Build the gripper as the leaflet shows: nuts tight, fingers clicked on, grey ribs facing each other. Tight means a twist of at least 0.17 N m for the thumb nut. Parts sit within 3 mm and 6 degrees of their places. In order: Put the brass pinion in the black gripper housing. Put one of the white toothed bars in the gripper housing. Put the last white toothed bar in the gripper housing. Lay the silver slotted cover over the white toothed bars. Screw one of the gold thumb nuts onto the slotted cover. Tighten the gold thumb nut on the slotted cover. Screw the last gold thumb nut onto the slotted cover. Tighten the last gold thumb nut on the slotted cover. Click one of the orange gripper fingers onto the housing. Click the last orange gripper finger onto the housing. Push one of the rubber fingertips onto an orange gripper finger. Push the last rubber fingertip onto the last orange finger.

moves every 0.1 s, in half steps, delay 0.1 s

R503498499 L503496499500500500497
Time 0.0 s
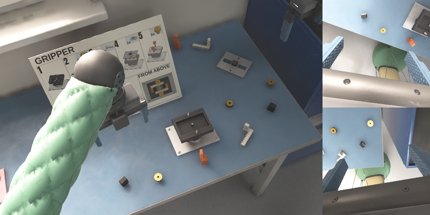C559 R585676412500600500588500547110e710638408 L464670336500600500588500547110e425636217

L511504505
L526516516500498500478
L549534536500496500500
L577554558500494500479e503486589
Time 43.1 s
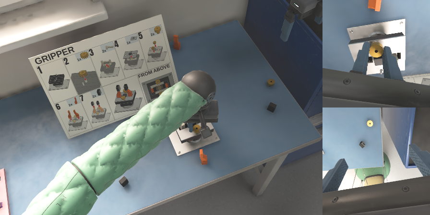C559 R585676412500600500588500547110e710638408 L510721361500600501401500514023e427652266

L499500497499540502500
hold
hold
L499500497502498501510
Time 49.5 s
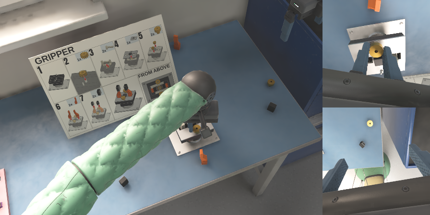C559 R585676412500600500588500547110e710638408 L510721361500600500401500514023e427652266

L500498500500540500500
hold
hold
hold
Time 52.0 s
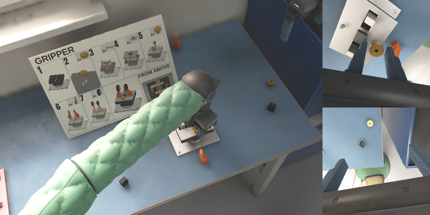C559 R585676412500600500588500547110e710638408 L509721361500600500579500438032e428647266

L501498498500388500500e501500507
L501498498500388500500
L501496498500386500500e503494508
L501498498501386498500
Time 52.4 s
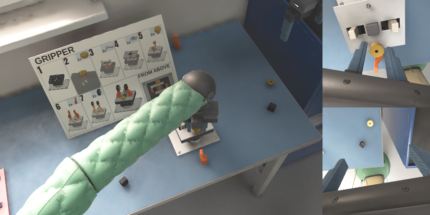C559 R585676412500600500588500547110e710638408 L510721361500600500600500505032e428646266

L501496498501386498500e504494506
L501498498500388500500
L501496498500388500500e503496508
L501498498500392500500
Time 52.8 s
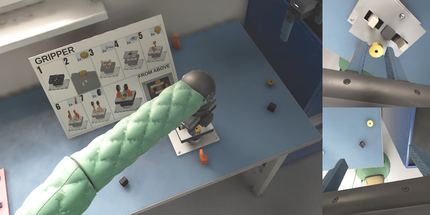C559 R585676412500600500588500547110e710638408 L510721361500600500562500578032e429644266

L499498497500406500500e502494505
L501498498500432500467
L501496498500462500500
L501498498500486500500
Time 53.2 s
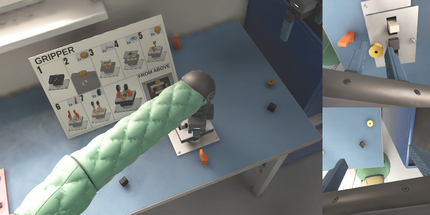C559 R585676412500600500588500547110e710638408 L509721361500600500500500600032e429643266

L501498498
hold
hold
hold
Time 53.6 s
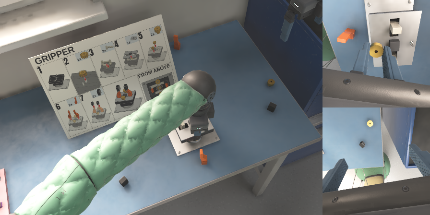C559 R585676412500600500588500547110e710638408 L510721361500600500494500600022e429643266

hold
L501496498500508500500
L501496498500546500500
L501496498500588500500e499510506
L501496498500608500500
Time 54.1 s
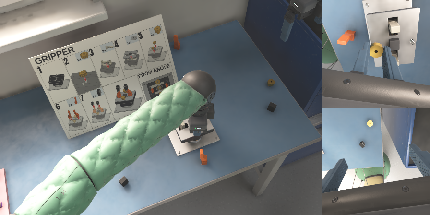C559 R585676412500600500588500547110e710638408 L510721361500600500517500599022e429644266

L501496498500612500500e499510506
L501498498500614500500
L501498498500614500500e499512506
L501498498500614500500
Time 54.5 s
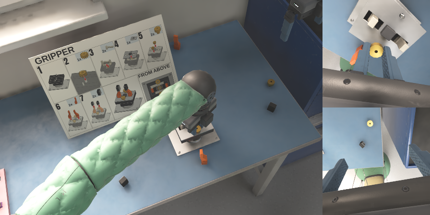C559 R585676412500600500588500547110e710638408 L510721361500600500584500555022e428645266

L499498497500616500500e498510504
L499498497500614500500
L499498497500614500500e499512506
L499498497500614500500
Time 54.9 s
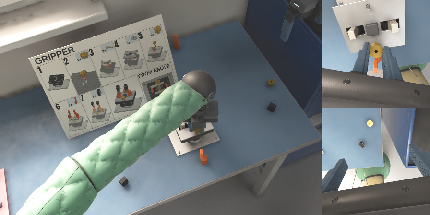C559 R585676412500600500588500547110e710638408 L510721361500600500599500485022e428646266

L499498497500614500500e501508507
L499498497500612500500
L499498497500614500500
L499498497500614500500e499514506
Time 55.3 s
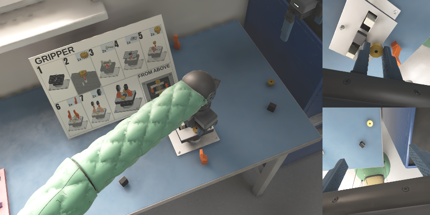C559 R585676412500600500588500547110e710638408 L510721361500600500555500416022e428648266

L499498497502614501500
L499498497502614501500e503506508
L498498499502614501500
L498498499500612500500e501510507
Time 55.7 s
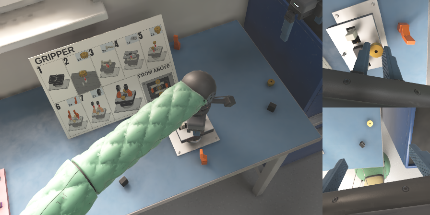C559 R585676412500600500588500547110e710638408 L510721361500600500465500406022e428650266

L498498499502612501500
L498498499502616501500e500508504
L498498499502616501500
L498498499502612501500e500508504
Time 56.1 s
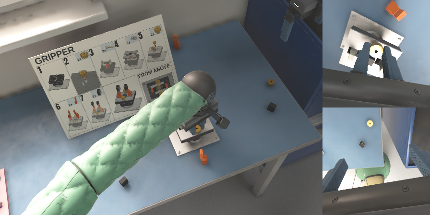C559 R585676412500600500588500547110e710638408 L510721361500600500411500454022e427651266

L498498499502608501500
L500498500500590500500
L500498500500568500500e501504507
L500498500502540501500
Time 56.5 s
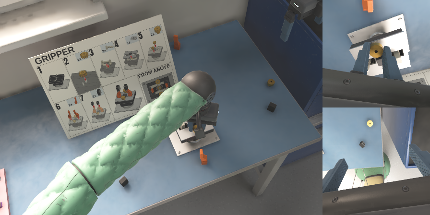C559 R585676412500600500588500547110e710638408 L510721361500600500404500528022e427653266

hold
hold
hold
L500498500500500500510
hold
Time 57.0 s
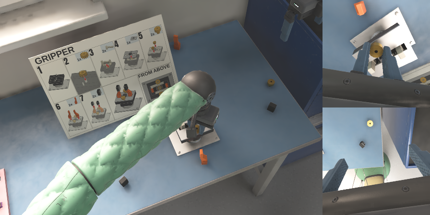C559 R585676412500600500588500547110e710638408 L510721361500600500411500545022e427652266

hold
L500498500502498501500
hold
hold
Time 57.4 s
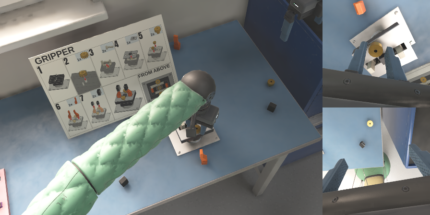C559 R585676413500600500588500547110e710638408 L510721361500600500411500545032e427652266

L502496496500474500500
L501496498500430500500
L501498498500398500500e501502507
L499498497501388498500
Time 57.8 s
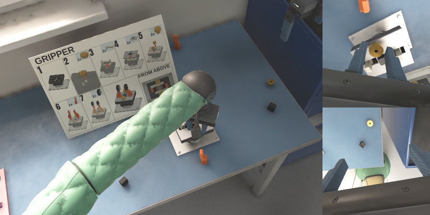C559 R585676412500600500588500547110e710638408 L510721361500600500403500523032e427652266

L501496498500386500500e500496504
L501496498500386500500
L501496498500388500500e503496508
L501498498500388500500
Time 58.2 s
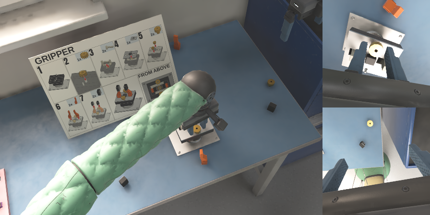C559 R585676412500600500588500547110e710638408 L510721361500600500417500444032e427651266

L501498498500386500500e503496508
L501498498500386500500
L501496498500388500500e503496508
L501496498500388500500
